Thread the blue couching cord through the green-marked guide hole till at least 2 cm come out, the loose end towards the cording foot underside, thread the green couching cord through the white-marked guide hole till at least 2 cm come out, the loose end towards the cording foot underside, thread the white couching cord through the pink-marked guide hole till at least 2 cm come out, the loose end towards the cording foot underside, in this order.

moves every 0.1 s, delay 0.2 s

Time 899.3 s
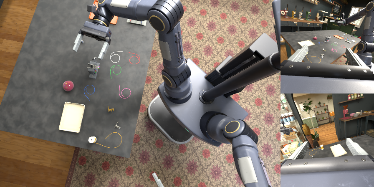C579 R445674326465507407407512536110e521631342 L500684201451507587586487549110e591650186

R501500500 L501501500
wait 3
Re498499495
hold
hold
R502501501
Re498499495 L502500501
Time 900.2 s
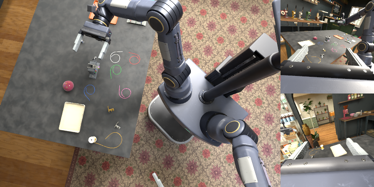C579 R445674326465507407407512536110e520631341 L500684201451507587586487550110e591650186

hold
hold
Re498500496
hold
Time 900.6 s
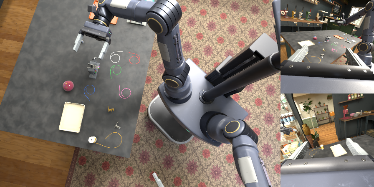C579 R445674326465507407407512536110e519631340 L500684202451507587586487550110e592650186

R501500499500500500460
R502503495500505499460
R504507484500511497460
R507508480500515495500e546490501
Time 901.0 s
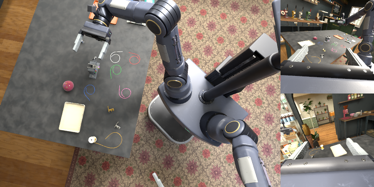C579 R445674326465507407407512536110e519631339 L500684202451507587586487550110e592650186

R508509483499517493460
R507510487497517493460
R506511490497517492460
R506510491496516492460
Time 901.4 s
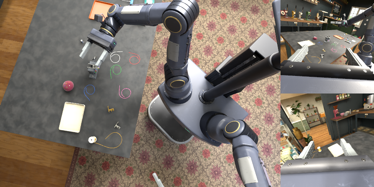C579 R448677318444509418420520556061e539627339 L500684202451507587586487549110e592650186

R506509492495515492470
R506510493495515491500
R506510493495514490500
R505509494494513490500
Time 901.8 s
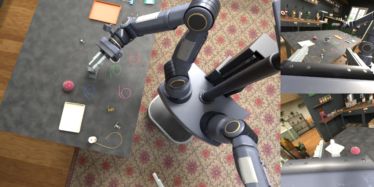C579 R450681314427512432439533572009e554627339 L500684202451507587586487549110e591650186

R504510494493513490500
R505511494493513489500
R505511495494513489500
R504512495494513488500
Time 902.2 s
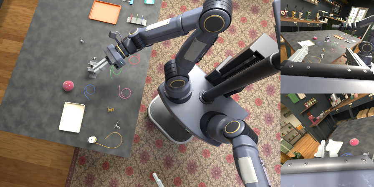C579 R451685311417518447461549578009e564629339 L500684202451507587586487549110e592650186

R504512494493512488500
R503512494494511487500
R503513494494510486500
R503513494494510486500
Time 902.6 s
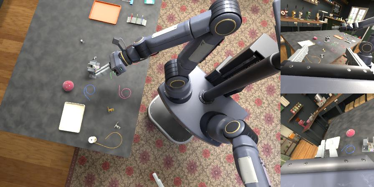C579 R453690308413530461486561578009e569630338 L500684201451507587586487550110e592650186

R502514493495510486500
R501514493496509486500
R500514493496509485500
R500515492496508484500e475506532
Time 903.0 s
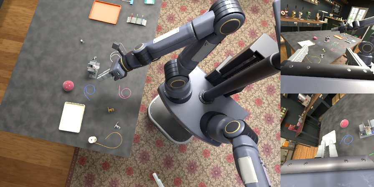C579 R454695305416546471512567573009e568631343 L500684201451507587586487549110e592650186

R499516492497508484500e471503522
R498516492499507484500e470499510
R497516491499507483500
R495515491500506483500
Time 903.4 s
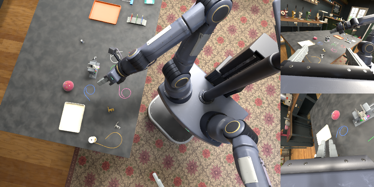C579 R453701302426563478536565566009e556632352 L500684202451507587586487550110e592650186

R493515491501506483500
R494512493501504487500
R498506497
R501501500500500499500
